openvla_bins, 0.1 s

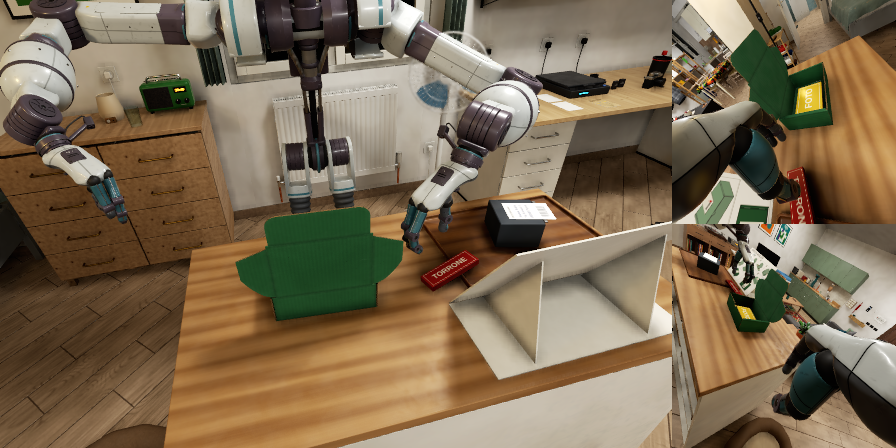R -506 -24 851, 20 85 49, 76 18 -62, 24, tips 21 27 153, 22 89 154, 8 55 93. L 208 21 833, 8 81 58, 80 -40 44, 76, tips 21 -11 154, 29 -107 155, 6 -107 155. Base. Camera 640, -5 -82 -57

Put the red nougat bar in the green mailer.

128 128 128 128 128 128 51 128 128 128 128 128 128 128 128 128 129 128 127 127 117 119 162 128 133 128 128 126 128 128 129 128 128 128 128
